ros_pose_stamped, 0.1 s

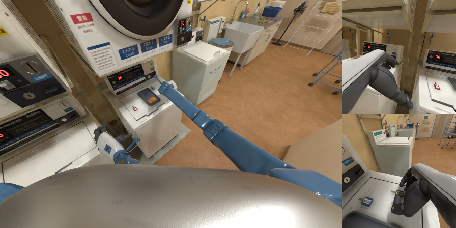R 961 104 31, 44 43 -78, 70 -72 0, 22, tips 24 36 155, 24 97 157, 9 62 106, -14 57 94, -30 56 84. L 467 350 106, 78 19 -59, -10 -90 -41, 136, tips 21 15 175, 30 -148 177, 6 -149 178, -18 -150 173, -40 -147 146. Camera 132 6 709, 63 3 -78, 5 -100 0
right_pose: {position: {x: 0.9607, y: 0.1038, z: 0.0308}, orientation: {x: -0.876, y: -0.355, z: -0.304, w: 0.124}}
right_gripper: {position: 0.0217}
right_thumb: {thumb_x: 0.0238, thumb_y: 0.0363, thumb_z: 0.1547}
right_index: {index_x: 0.0239, index_y: 0.0969, index_z: 0.1566}
right_middle: {middle_x: 0.0086, middle_y: 0.0617, middle_z: 0.1056}
right_ring: {ring_x: -0.0138, ring_y: 0.0573, ring_z: 0.0937}
right_little: {little_x: -0.0303, little_y: 0.0556, little_z: 0.0845}
left_pose: {position: {x: 0.4672, y: 0.3503, z: 0.1058}, orientation: {x: -0.882, y: 0.135, z: -0.417, w: 0.171}}
left_gripper: {position: 0.1363}
left_thumb: {thumb_x: 0.0213, thumb_y: 0.0154, thumb_z: 0.1753}
left_index: {index_x: 0.0299, index_y: -0.1485, index_z: 0.1770}
left_middle: {middle_x: 0.0057, middle_y: -0.1490, middle_z: 0.1779}
left_ring: {ring_x: -0.0178, ring_y: -0.1499, ring_z: 0.1726}
left_little: {little_x: -0.0399, little_y: -0.1470, little_z: 0.1459}

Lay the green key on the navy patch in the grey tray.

right_pose: {position: {x: 0.9637, y: 0.1032, z: 0.0255}, orientation: {x: -0.875, y: -0.357, z: -0.303, w: 0.125}}
right_gripper: {position: 0.0214}
right_thumb: {thumb_x: 0.0238, thumb_y: 0.0363, thumb_z: 0.1551}
right_index: {index_x: 0.0239, index_y: 0.0967, index_z: 0.1566}
right_middle: {middle_x: 0.0086, middle_y: 0.0618, middle_z: 0.1059}
right_ring: {ring_x: -0.0138, ring_y: 0.0574, ring_z: 0.0937}
right_little: {little_x: -0.0301, little_y: 0.0556, little_z: 0.0846}
left_pose: {position: {x: 0.4670, y: 0.3501, z: 0.1057}, orientation: {x: -0.882, y: 0.136, z: -0.418, w: 0.171}}
